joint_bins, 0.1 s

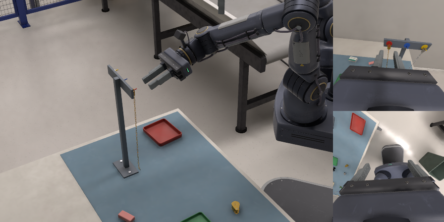R joints -51 32 -1 60 -13 104 49, 372 61 439, 0 0 -100, 0 -100 0, 110. L joints 57 6 49 115 67 -54 -69, 479 485 356, 57 75 -34, 80 -60 0, 29. Torso joints 524. Camera -122 1706 1228, 33 -74 -59, -92 -38 -4

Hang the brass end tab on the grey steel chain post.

128 128 128 128 128 128 128 255 126 121 129 134 133 128 130 66 128
